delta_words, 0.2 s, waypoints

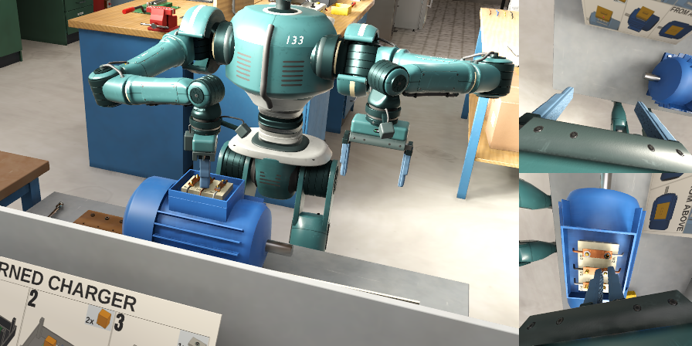R -91 594 1172, 0 100 0, 0 0 -100, 10. L 265 525 1101, -1 100 0, -95 -1 31, 110. Base. Camera 850, 2 44 90, 100 -5 0

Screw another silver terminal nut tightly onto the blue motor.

R left 1 tipaway 0 open 10 L right 0 tipaway 0 B500500500
